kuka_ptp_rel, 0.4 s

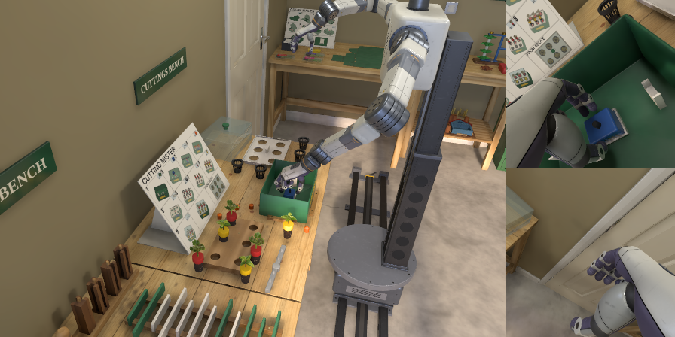R joints 98 75 -99 126 -120 66 -122, 500 -300 1186, 0 0 -100, 100 0 0, 65, tips 14 7 125, 21 87 125, 4 87 125, -12 88 122, -27 88 109. L joints 27 73 -81 103 -4 -30 91, 404 395 851, 0 1 -100, -100 -1 0, 45, tips 15 -17 124, 24 -77 125, 6 -77 125, -10 -41 62, -21 -39 57. Torso joints 881. Base. Camera 231 1672 1771, 21 -81 -54, -97 -26 2

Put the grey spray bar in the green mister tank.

R: PTP_REL {A1 0.00, A2 -0.09, A3 0.00, A4 -0.05, A5 0.00, A6 0.03, A7 0.03}
L: PTP_REL {A1 1.00, A2 2.05, A3 0.19, A4 2.70, A5 2.54, A6 -0.68, A7 -1.95}
L: GRIP(45.0)
L: SET_ring({ring_x 0.0, ring_y 0.0, ring_z 2.7})
L: SET_little({little_x -0.5, little_y 0.3, little_z 1.5})
